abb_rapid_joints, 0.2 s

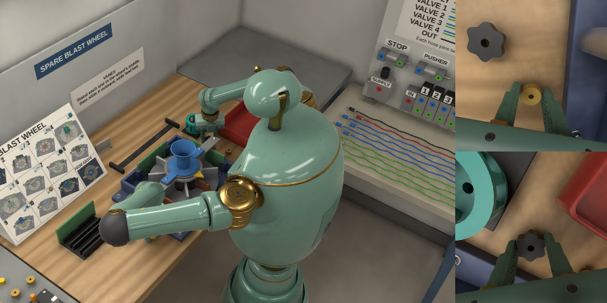R joints 66 59 -77 109 100 -98 -49, 433 -294 -2, 1 0 -100, -79 -62 -1, 36. L joints 103 49 -127 126 93 -73 78, 359 221 -2, 0 0 -100, -37 -93 0, 30. Torso joints 336. Base. Camera -313 1114 1438, 31 -66 -69, -88 -47 5
T_ROB_R: MoveAbsJ [65.7,58.7,-76.7,108.9,100.4,-98.3,-48.5], vmax, fine, tool0;
T_ROB_R: g_MoveTo 36.1;
T_ROB_L: MoveAbsJ [102.6,49.0,-126.6,125.6,93.2,-72.9,78.3], vmax, fine, tool0;
T_ROB_L: g_MoveTo 29.7;
Set_torso [336.0];
Set_base [0.0,0.0,0.0];

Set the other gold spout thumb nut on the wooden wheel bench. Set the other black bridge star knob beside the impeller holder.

T_ROB_R: MoveAbsJ [66.2,58.9,-76.6,109.3,101.0,-98.8,-48.2], vmax, fine, tool0;
T_ROB_R: g_MoveTo 51.1;
T_ROB_L: MoveAbsJ [102.6,49.0,-126.7,125.6,93.1,-72.8,78.4], vmax, fine, tool0;
T_ROB_L: g_MoveTo 35.0;
